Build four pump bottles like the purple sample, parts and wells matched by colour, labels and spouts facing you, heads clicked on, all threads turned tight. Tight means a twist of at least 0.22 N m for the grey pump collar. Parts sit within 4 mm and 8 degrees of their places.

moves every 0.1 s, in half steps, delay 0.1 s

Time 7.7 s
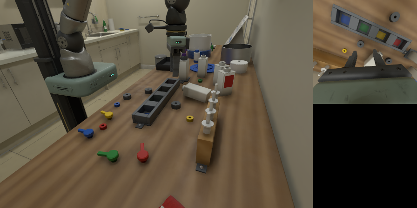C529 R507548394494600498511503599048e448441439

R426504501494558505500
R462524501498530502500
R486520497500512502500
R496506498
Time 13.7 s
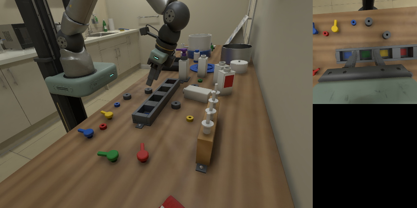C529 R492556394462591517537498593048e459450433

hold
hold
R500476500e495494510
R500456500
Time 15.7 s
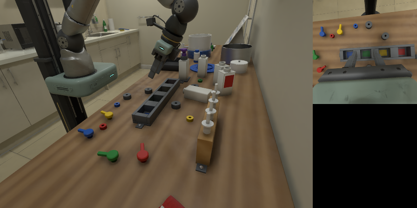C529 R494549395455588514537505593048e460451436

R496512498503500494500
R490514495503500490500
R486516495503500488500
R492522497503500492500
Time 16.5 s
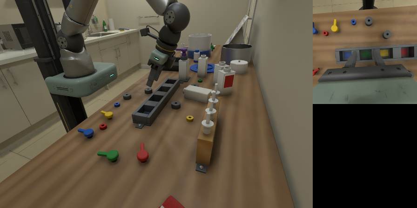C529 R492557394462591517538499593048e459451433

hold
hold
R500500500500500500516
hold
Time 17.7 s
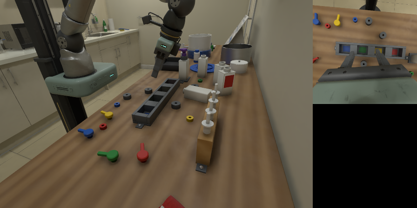C529 R499546395465592515519492598064e456448434

R621498527521408470500
R625502527519404470500
R623500529517402470500
R623500527514402473500
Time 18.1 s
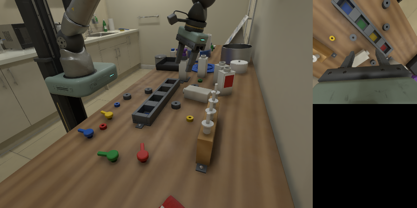C529 R528545402478597509441480578064e463456431

R625500529510400473500
R627502529506400475500e550562500
R623502527502402478500e553572503
R617504526498406480500e553582505
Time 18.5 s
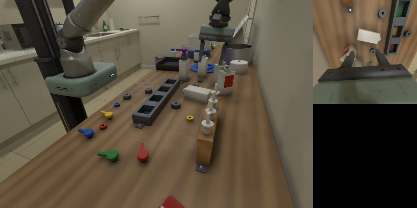C529 R556545409492600503401491515064e474470430

R590514518499426484500
R555530511499456490500
R525530506497480494500
R508516503
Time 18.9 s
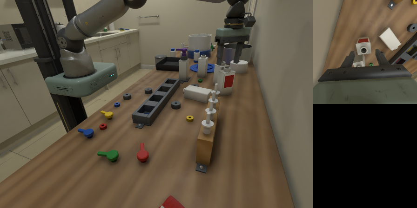C529 R569549411499600500403499478064e481482430

hold
hold
R500526498502500498500
R498550498
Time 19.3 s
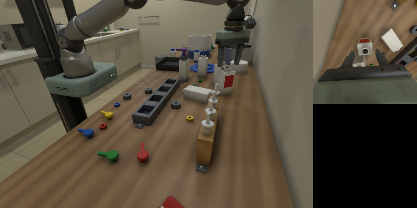C529 R569550412500600500403500476064e481482431

R498560498
R500554502500502500493
R500534502
hold
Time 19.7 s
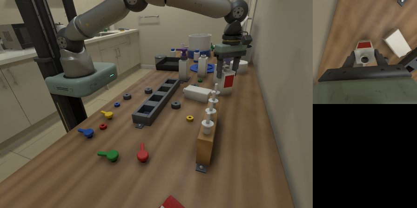C529 R569563412500600500403500477057e482484429

hold
R500500500500500500491
hold
hold
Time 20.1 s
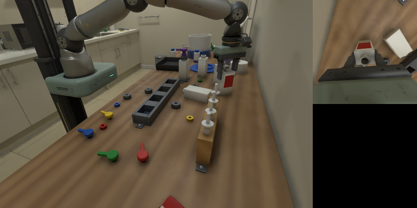C529 R569563412500600500403501477051e482485429

hold
R486482505500514500495
R469464513500536502500
R444458523498566502500
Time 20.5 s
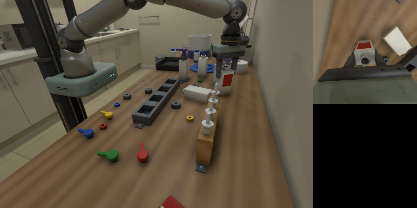C529 R567560412500600500401500485051e481482430

R423470533498590504500
R409472536496604504500
R405474537496608504500
R407476538496608504500e445426561
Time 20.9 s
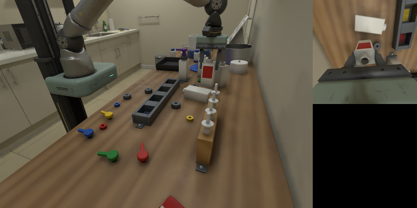C529 R547553420498600499420499560051e468458440

R407478538494608505500
R407478540494608503500
R407478538492606503500
R411480536492602503500
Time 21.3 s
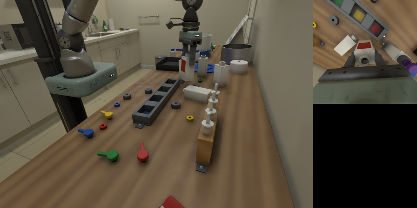C529 R526548429495600497490502599051e454444452

R423488533494592503500
R446506523496562502500
R473524510498532502500
R490522503498514502500
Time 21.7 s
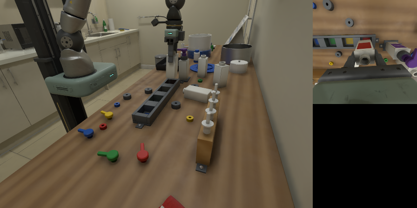C529 R514549434493600497538505592051e447439458

hold
hold
hold
R502512502
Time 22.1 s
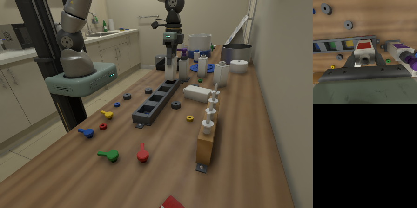C529 R514550434492600497540506592051e448440458

R502524502
R504520502
R506508503
R502508502502500496500
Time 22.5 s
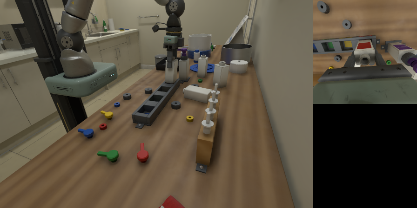C529 R514554434492600497539506592051e450441458

R498512498503500490500
R493516495505502488500
R492524495505502488500
R492536495
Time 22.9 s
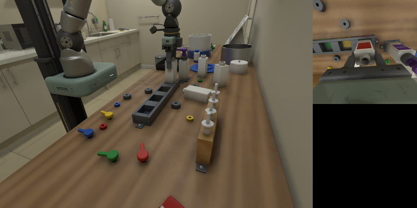C529 R514554435498600499539502592052e448440457

R495546494
R498546496
R498538498
hold
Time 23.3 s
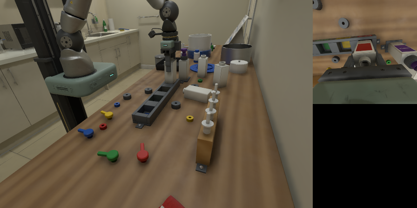C529 R513558434501600499540501592052e449440457

R496524500504500500506
R496522500502500500505
hold
hold
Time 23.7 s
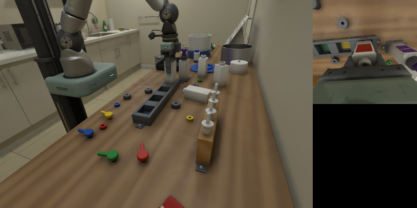C529 R513559434501600498540501592052e449440456

hold
hold
R496504500
R496492500
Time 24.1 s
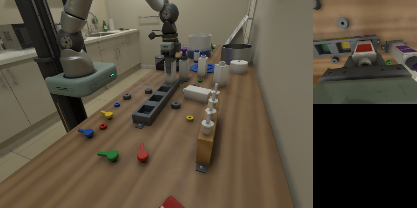C529 R513559434501600498540501592051e449440456

R498480500
R500474500
R500484500
hold
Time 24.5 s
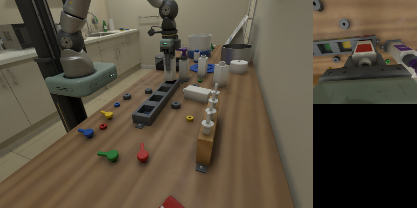C529 R513555434501600500540500592051e446439456

hold
hold
R504514500497500508500
R508524501495498514500
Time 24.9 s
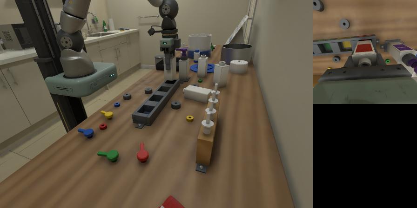C529 R513555434500600499540501592051e446439456

R512520503495498510500
R508510503
R502508502502500496500
R500512498503500492500
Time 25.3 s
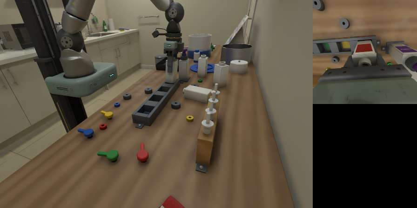C529 R514560435494600497539505592051e452443458

R495512494505500490500
R493516495505500488500
R494522497
R496526498
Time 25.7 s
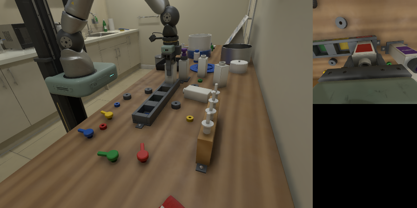C529 R513563434502600501539498592051e451442455

R500524498
R500514496
R498506496
hold
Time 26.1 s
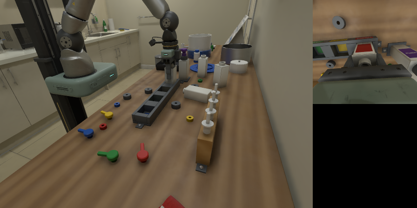C529 R513566434502600501539499592051e453443455

hold
R498502496498500500512
hold
hold
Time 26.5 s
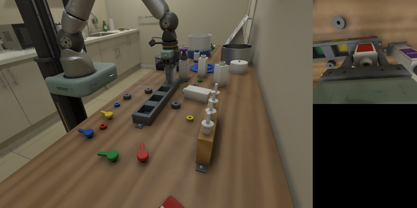C529 R513567433502600500539499592063e453443455

R500500502
R500496502
R500472500
R500444500
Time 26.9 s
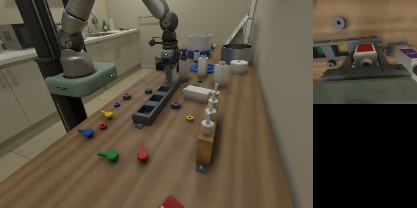C529 R513564434502600500539500592063e451442455

R502418500
R508408501
R532430503
R561464511500502502503e527516514
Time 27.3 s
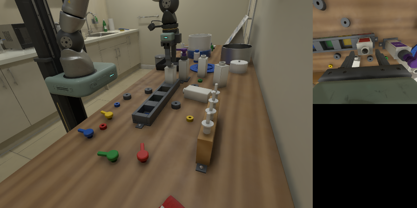C529 R515548434502600500539499592063e444437456

R587486530
R599494550500502500500
R596498566502502500500
R587500581502502500500
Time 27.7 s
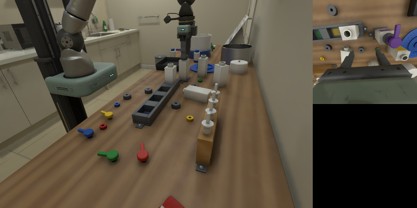C529 R534545442501600500541500591066e453443459

R578500589500502500500
R574502592500502500500
R572504586500502500500
R567508574500502500500
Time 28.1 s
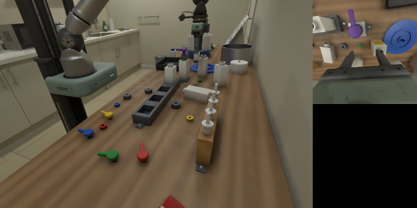C529 R551545461500600500542500591066e465454466

R548522548
R526532524
R509522507
hold
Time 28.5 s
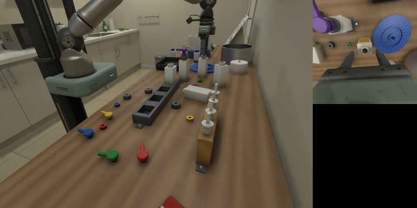C529 R560550471500600500543500590066e473465471

R500500498
hold
R500504498
R498526498500502500500
